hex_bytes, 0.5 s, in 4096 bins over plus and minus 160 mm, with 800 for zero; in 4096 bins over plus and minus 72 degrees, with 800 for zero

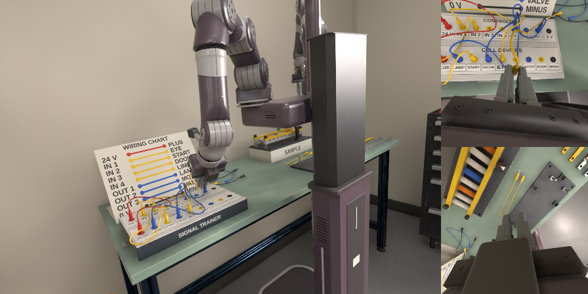R 462 61 1389, 0 100 1, 99 1 -17, 13. L -87 246 674, -30 72 63, 91 1 42, 11. Base. Camera 1240, -3 22 98, 99 12 0

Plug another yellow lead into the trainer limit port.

8007F7800800800800DCA7708378E78018167F7FFF800800800
